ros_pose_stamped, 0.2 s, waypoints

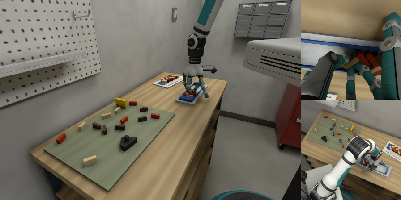R 494 209 854, 0 0 -100, -2 100 0, 10, tips 0 -14 147, 98 -32 141, 8 10 148, -8 10 147, -93 -30 143. Base. Camera -266 585 1207, 88 -16 -45, -20 -98 -3
pose: {position: {x: 0.4938, y: 0.2094, z: 0.8544}, orientation: {x: 0.008, y: -1.000, z: 0.001, w: 0.001}}
gripper: {position: 0.0103}
thumb: {thumb_x: 0.0000, thumb_y: -0.0140, thumb_z: 0.1470}
index: {index_x: 0.0982, index_y: -0.0318, index_z: 0.1412}
middle: {middle_x: 0.0075, middle_y: 0.0098, middle_z: 0.1475}
ring: {ring_x: -0.0078, ring_y: 0.0105, ring_z: 0.1469}
little: {little_x: -0.0934, little_y: -0.0304, little_z: 0.1431}
base: {forward: 0.0000, left: 0.0000, turn_left: 0.000}

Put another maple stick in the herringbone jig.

pose: {position: {x: 0.4938, y: 0.2092, z: 0.8533}, orientation: {x: 0.009, y: -1.000, z: 0.001, w: 0.001}}
gripper: {position: 0.0109}
thumb: {thumb_x: 0.0000, thumb_y: -0.0150, thumb_z: 0.1470}
index: {index_x: 0.0991, index_y: -0.0317, index_z: 0.1412}
middle: {middle_x: 0.0085, middle_y: 0.0098, middle_z: 0.1475}
ring: {ring_x: -0.0078, ring_y: 0.0115, ring_z: 0.1469}
little: {little_x: -0.0930, little_y: -0.0302, little_z: 0.1433}
base: {forward: -0.0001, left: 0.0002, turn_left: 0.000}
